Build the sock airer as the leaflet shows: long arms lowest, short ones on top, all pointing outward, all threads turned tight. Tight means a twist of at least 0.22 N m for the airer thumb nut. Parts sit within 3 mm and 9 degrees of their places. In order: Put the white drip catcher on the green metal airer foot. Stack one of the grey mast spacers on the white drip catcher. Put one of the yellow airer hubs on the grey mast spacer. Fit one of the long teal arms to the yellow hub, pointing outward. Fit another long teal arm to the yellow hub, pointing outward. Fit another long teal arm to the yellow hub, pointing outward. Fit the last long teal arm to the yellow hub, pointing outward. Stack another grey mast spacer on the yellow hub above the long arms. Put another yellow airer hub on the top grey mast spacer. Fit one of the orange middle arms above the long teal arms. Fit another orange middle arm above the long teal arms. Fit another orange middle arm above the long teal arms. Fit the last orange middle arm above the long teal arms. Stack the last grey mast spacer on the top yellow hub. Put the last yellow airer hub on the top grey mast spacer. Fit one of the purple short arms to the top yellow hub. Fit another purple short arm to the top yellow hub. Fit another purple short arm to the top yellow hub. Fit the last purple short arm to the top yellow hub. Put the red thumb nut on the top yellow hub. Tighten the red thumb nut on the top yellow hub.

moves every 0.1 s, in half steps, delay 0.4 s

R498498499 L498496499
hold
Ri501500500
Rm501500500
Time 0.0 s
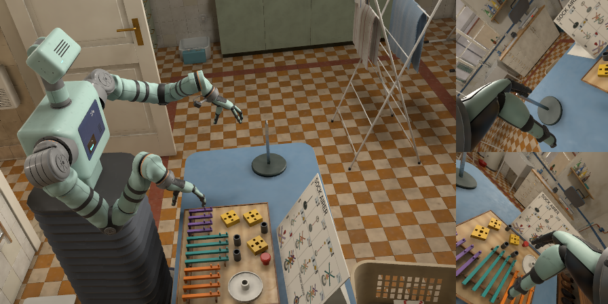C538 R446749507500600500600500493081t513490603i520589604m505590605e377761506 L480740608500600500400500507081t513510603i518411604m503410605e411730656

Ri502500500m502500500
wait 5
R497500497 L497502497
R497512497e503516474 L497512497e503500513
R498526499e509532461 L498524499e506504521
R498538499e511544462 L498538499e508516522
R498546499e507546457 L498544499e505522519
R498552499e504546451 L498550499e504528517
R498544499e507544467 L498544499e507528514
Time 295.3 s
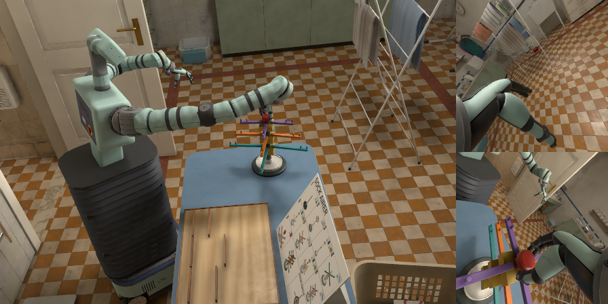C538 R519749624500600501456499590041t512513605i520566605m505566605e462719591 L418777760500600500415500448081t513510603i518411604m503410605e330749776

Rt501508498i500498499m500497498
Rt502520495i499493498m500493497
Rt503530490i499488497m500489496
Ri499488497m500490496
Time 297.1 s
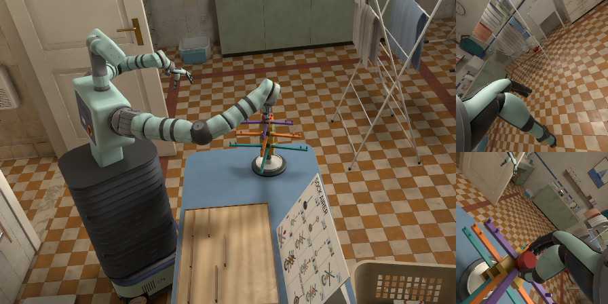C538 R519749623500600499524501597030t511517604i520560605m505559605e453724565 L418777760500600500415500448081t513510603i518411604m503410605e330749776

R496496505503602500500t505519495m500492497
R497496503501602498500t506518496m500492498
R497496503498602499500t506516496i499492499
R496496505498602499500m500493498
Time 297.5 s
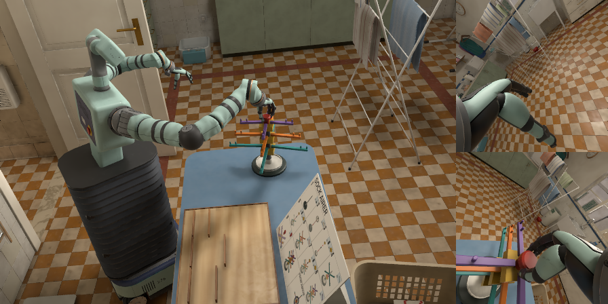C538 R519749623500600499585501553029t510518604i520560605m505560605e449718559 L418777760500600500415500448081t513510603i518411604m503410605e330749776

R498496506498602499500
R499496504499602502500t505514497i499492498e532474584
R499496504499602502500i499493498m500494498
R498498506497598500500t504513497e517446598 Le500502500
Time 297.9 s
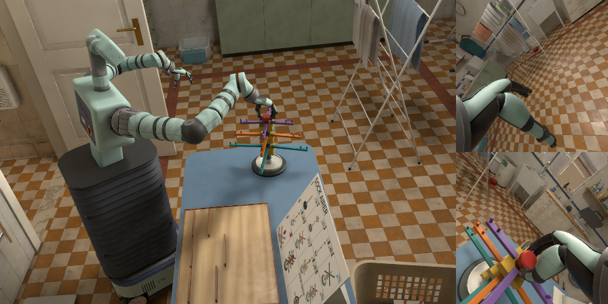C538 R519749623500600501598500479029t511518604i520560605m505560605e454716568 L418777760500600500415500448081t513510603i518411604m503410605e330749776

R498498506497584500500e505430598 Le503504500
R498498506497570500500t504515496i499490498m500492498e492422600
R499498502497564500500t504516496i499489498m500491498e486432608
R502494501500546497500t501507499i499495499m500496499
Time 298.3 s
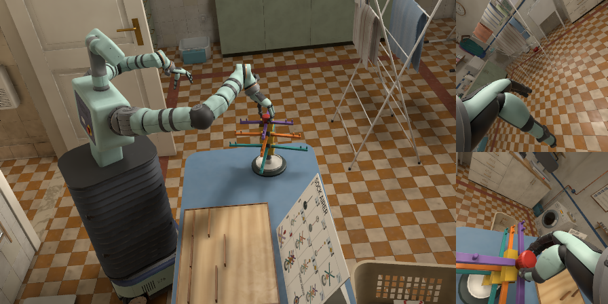C538 R518749623499600501556501417029t512519604i520561605m505560605e459708586 L418777760500600500415500448081t513510603i518411604m503410605e330749776

R502494501500522497500t499499500i499500500m500501500
R500496500500500500500t500498500i500501500e496492517
R500494500500482500500t500497500i500501500m500501500
R498494499500452500500t500497500i500502500m500502500
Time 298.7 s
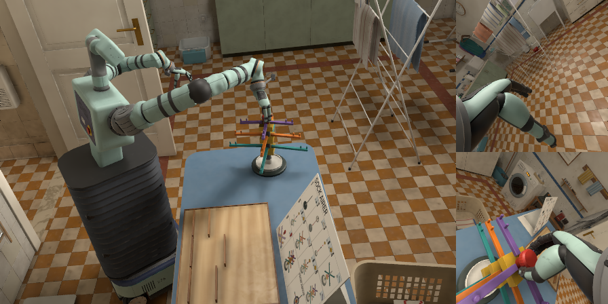C538 R518749624499600499508499400029t513520604i520562605m504561605e457695604 L417777760500600500415500448081t513510603i518411604m503410605e330749776

R497496497500420500500t500497500i500503500m500502500
R497496497501404498500m500502500
R497494497501400498500i500501500
R498494499503398500500t500498500i500499500
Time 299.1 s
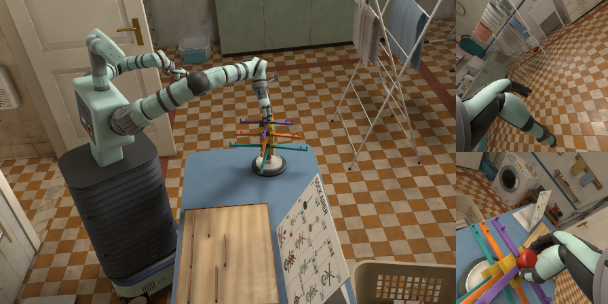C538 R519749624499600499521499402034t512517604i520564605m504564605e456692601 L418777761500600500415500448081t513510603i518411604m503410605e330749776

R498496499502398501500m501500500
R498498499500398500500t501498500
R498498499501400498500m501500500
R498496496503400500500
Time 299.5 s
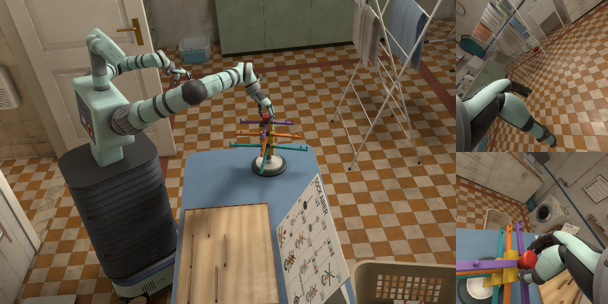C538 R519749624500600500582500443038t512515604i520566605m504565605e452694579 L417777760500600500415500448081t513510603i518411604m503410605e330749776

R498496496502398501500
R498498496502398501500
R500498497502400501500
R501498498502400501500e519514518
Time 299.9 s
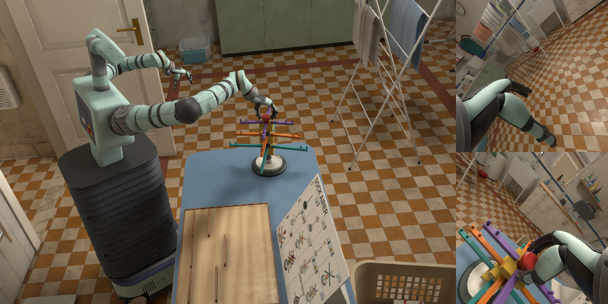C538 R518749624500600499599500516039t513513604i520565605m505565605e447700563 L418777760500600500415500448081t513510603i518411604m503410605e330749776

R500498500503398503500
R499496502503398503500
R499496502502398501500e555550572
R499494502502404501500
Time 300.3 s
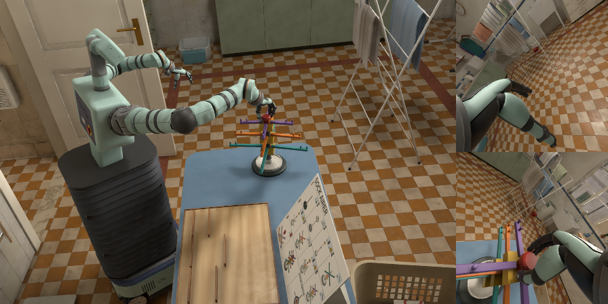C538 R518749624500600498560501580039t513513604i520565605m505565605e447704562 L418777760500600500415500448081t513510603i518411604m503410605e330749776

R499496502502412501500
R497502500500428503500i500501500
R493510499497458503500
R492506501497482503500
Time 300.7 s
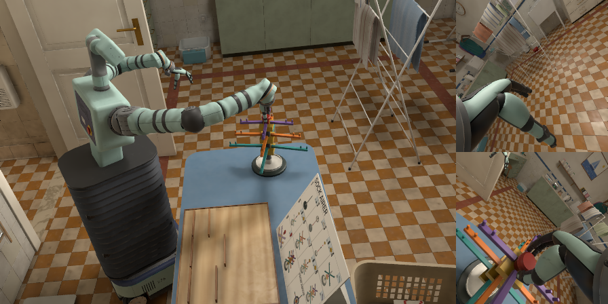C538 R519748624501600499497501600040t513513604i520565605m505565605e457713575 L418777760500600500415500448081t513510603i518411604m503410605e330749776

hold
hold
R493500499
hold
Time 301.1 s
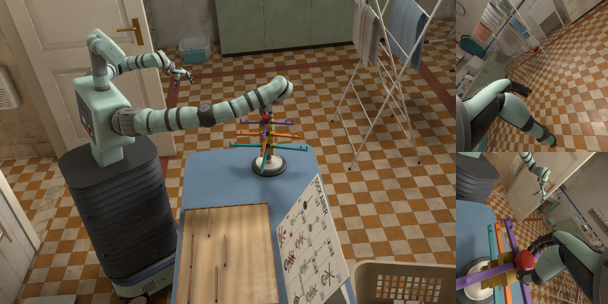C538 R519749624500600501455499589040t513513604i520566605m505565605e462719593 L418777761500600500415500448081t513510603i518411604m503410605e330749776

hold
Rt500504500i500496500m500496500
Rt500509500i500491500m500495500
R494496498t500509500i500490500m500495500
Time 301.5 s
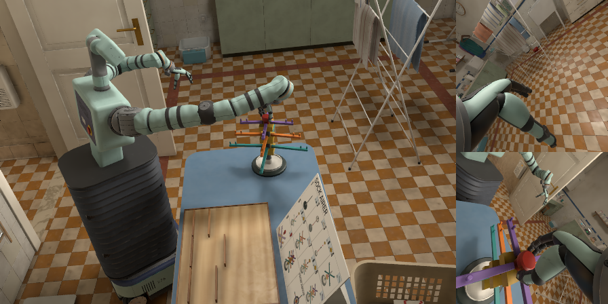C538 R519749624499600500454500589040t513513604i520566605m505565605e463719594 L418777760500600500415500448081t513510603i518411604m503410605e330749776

Rt500499500i500495500m500495500
R494496501i500501500m500495500
Rt500503500i500497500m500499500
Rt501518497i499491498m500495498
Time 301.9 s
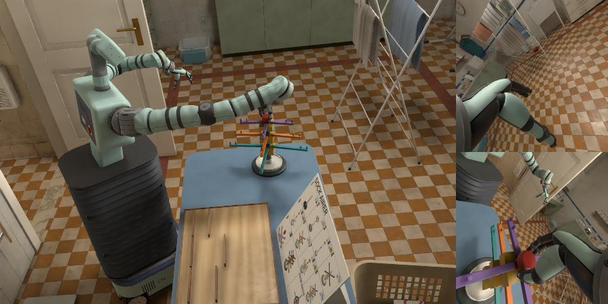C538 R519749624499600500454500589032t513517604i520561606m505561605e463719594 L418777760500600500415500448081t513510603i518411604m503410605e330749776

Rt502527493i499486497m500492497
R494498498500508500500t502525493m500491497
R494498501500526500500t502525492i498486496m500490496e493528452
R494496501501546498500m499489496e486542429
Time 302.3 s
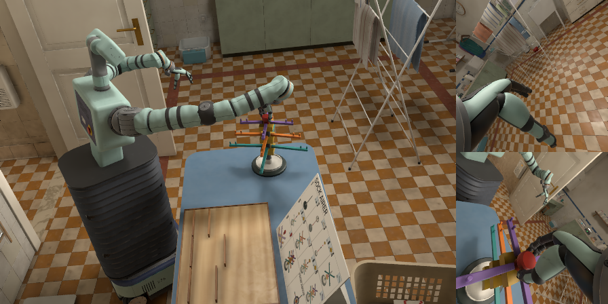C538 R519749624499600500454500589031t513516605i520560606m505559605e463719594 L418777760500600500415500448081t513510603i518411604m503410605e330749776

R496496499501566498500t505528491i497485496m499488496
R496496499500576500500t506531489i498484495m499487495
R494496501500580500500t506533488i498483495m500486495
R496496502501580498500t506531489m500487495
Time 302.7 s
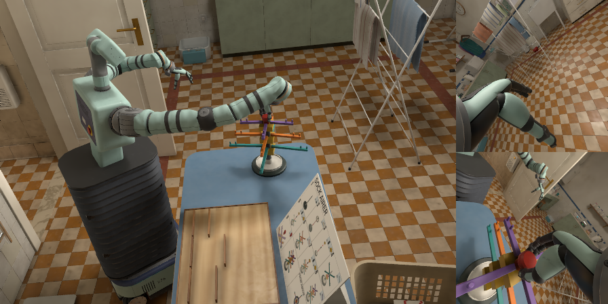C538 R519749624500600500472500596028t510518604i521559605m506558605e461724584 L418777760500600500415500448081t513510603i518411604m503410605e330749776

R494496501501580498500t507530489i497485495
R494496501503580500500t507528491i497486496m499489496
R496496502503580500500t508525493i497488497m499490497
R496496502500580500500t508523494m499491497
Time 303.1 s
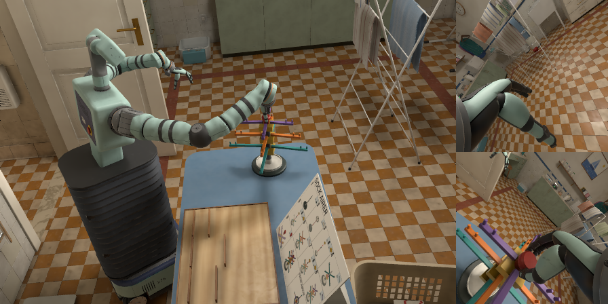C538 R519749624500600499530501595028t510518604i522558605m506558605e454725566 L418777760500600500415500448081t513510603i518411604m503410605e330749776

R496496502500580500500t508521494i498489497
R496496502500580500500t508520495i498489497m500492497
R496496502500580500500t509519495
R495496503500580500500t509520495m500491497
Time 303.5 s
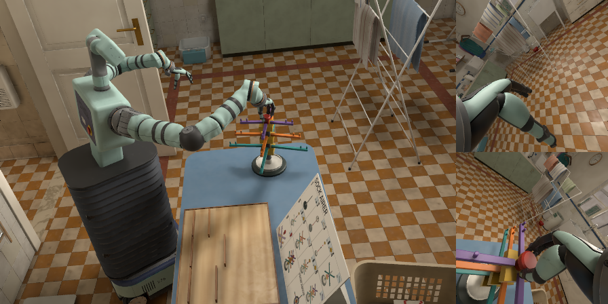C538 R519749623500600500579500562028t510518604i521559606m505559605e449720559 L418777760500600500415500448081t513510603i518411604m503410605e330749776

R495496503500582500500t509522494i498488497
R496496502498578499500t510524493i497486496m499488496
R496496502498568499500t510527491i497485495m499487495
R497496503498560499500
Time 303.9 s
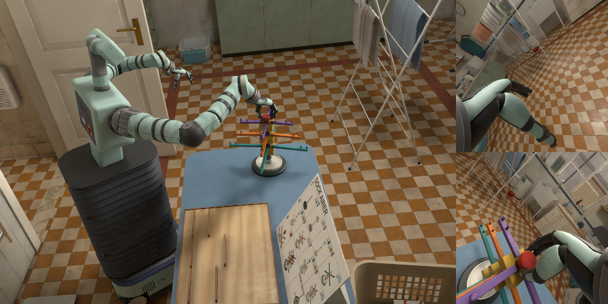C538 R519749623500600501600500499028t510518604i521559606m505560605e451717562 L418777760500600500415500448081t513510603i518411604m503410605e330749776

R497496503499558502500t511527491
R496496502499556502500t512528490i497484495m500486495
R496496502497556500500e516476552
R496494502497550500500t513527491
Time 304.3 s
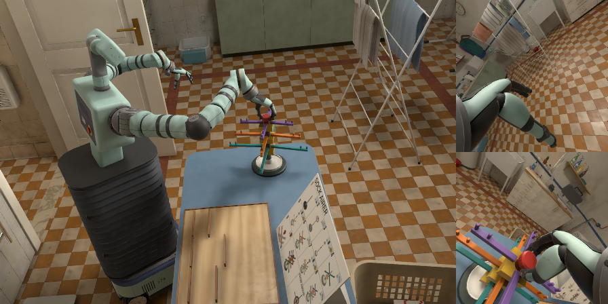C538 R519749623501600501588500452028t508519604i521559605m505559605e456716571 L418777760500600500415500448081t513510603i518411604m503410605e330749776

R496494502498530499500m499487495
Rt514525492i497485496
R496494502500504500500t515524492i497486496
hold
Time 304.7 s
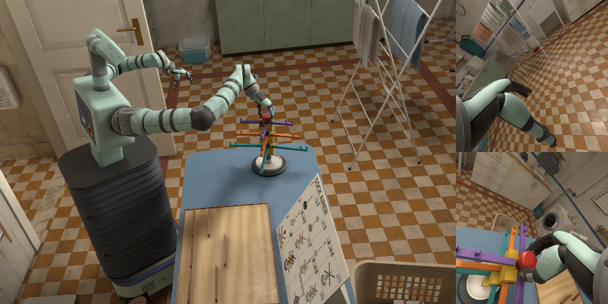C538 R519749623500600500565500424028t508519604i521559605m506560605e458712580 L418777760500600500415500448081t513510603i518411604m503410605e330749776

Rt511516497i498491498m500492498
Rt502504500i500498500m500498500
Rt499499500i500501500m500501500
Rt500499500i500501500
Rt500498499i499502499m500501499
Rt500497500i499502500m500501500
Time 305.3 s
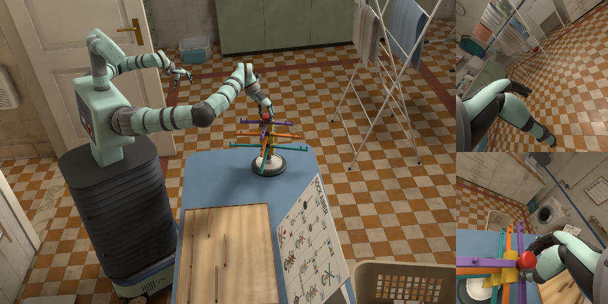C538 R519749624501600500564499423028t509519604i521559606m505560605e459712581 L418777760500600500415500448081t513510603i518411604m503410605e330749776

Rt501493500i499506500m500506500
Rt503491500i499510499m500510499
R497492497t504493500i500508499m500508499
R498484499i500503500m500502500
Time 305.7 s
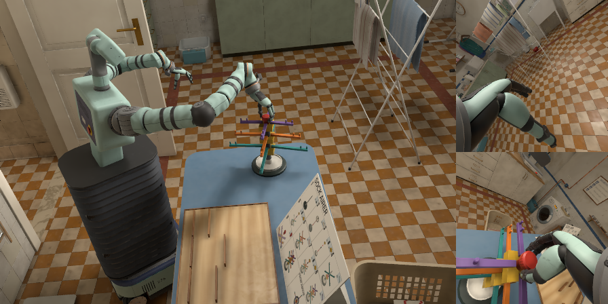C538 R519749624501600500563499423033t508517604i521562605m505563606e459712581 L418777760500600500415500448081t513510603i518411604m503410605e330749776

R496474499t502499500
R488468498
R475464495
R454466490e481458479
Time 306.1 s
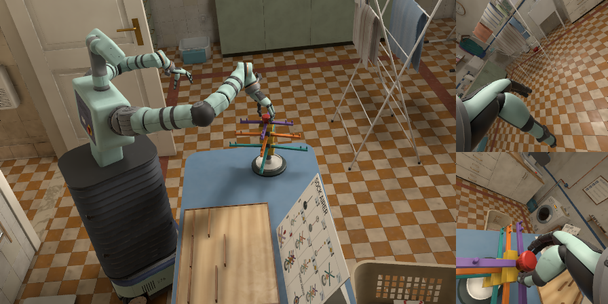C538 R519748624501600500563499423050t511509604i520571605m505572605e459711582 L418777760500600500415500448081t513510603i518411604m503410605e330749776

R432470488e472446468
R408468483e461436462
R396466481e454436459
R406470482e457448467
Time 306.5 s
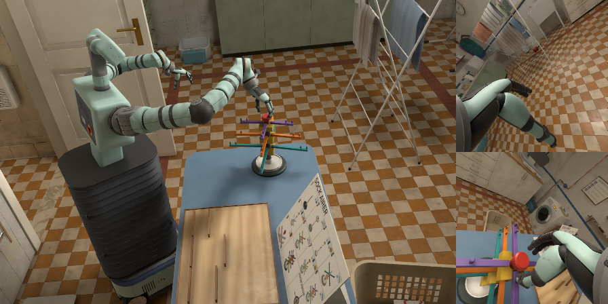C538 R515742623501600500563499423049t512509604i520570606m505570606e456705579 L418777760500600500415500448081t513510603i518411604m503410605e330749776

R426478485e465460479
R452484492e476470491
R473488495e486478498
R487494497e493486502
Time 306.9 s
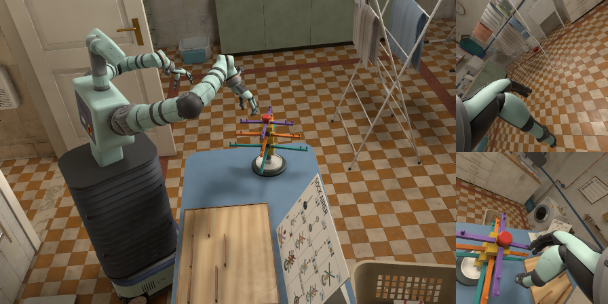C538 R494735619502600500563499423049t512509604i520570606m505570606e447692569 L417777760500600500415500448081t513510603i518411604m503410605e330749776

Re500496503
hold
hold
hold
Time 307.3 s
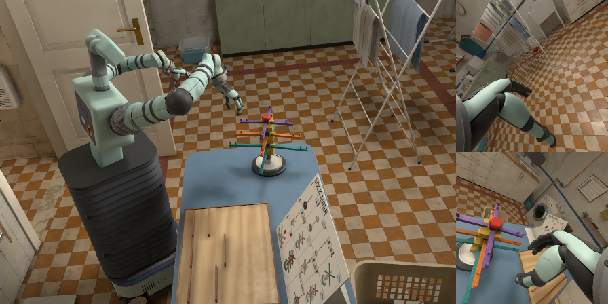C538 R487733618501600500563499423049t512509604i520570606m505570606e442687567 L418777760500600500415500448081t513510603i518411604m503410605e330749776

hold
R495498496
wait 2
R497496497
hold
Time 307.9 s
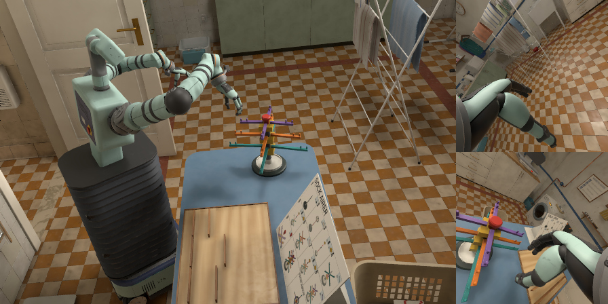C538 R487733618501600500563499422049t512509604i520570606m505570606e442687567 L418777760500600500415500448081t513510603i518411604m503410605e330749776

hold
hold
hold
hold
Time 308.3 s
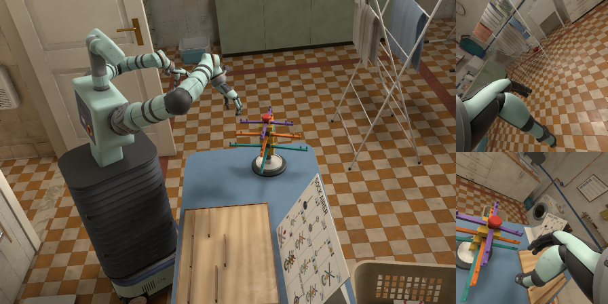C538 R486733617501600500563499422049t512509604i520570606m505570606e442688567 L418777760500600500415500448081t513510603i518411604m503410605e330749776

hold
hold
hold
hold
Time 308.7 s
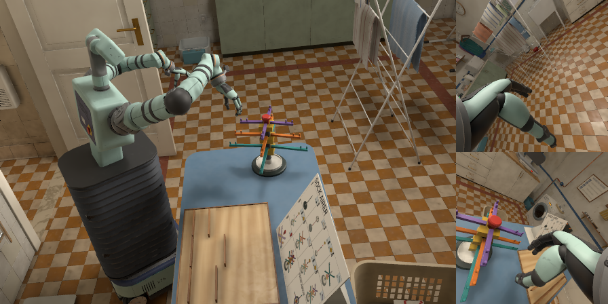C538 R486733617501600500563499422049t512509604i520570606m505570606e442688567 L418777760500600500415500448081t513510603i518411604m503410605e330749776

hold
hold
hold
hold
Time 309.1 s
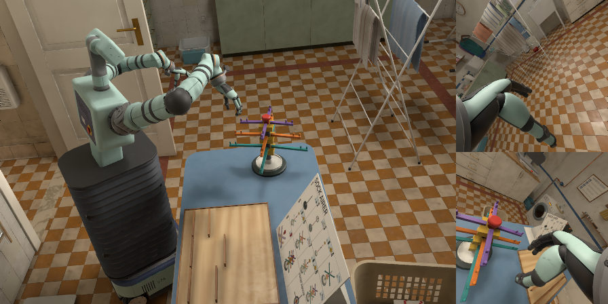C538 R486733617501600500563499422049t512509604i520570606m505570606e442688567 L418777760500600500415500448081t513510603i518411604m503410605e330749776

done
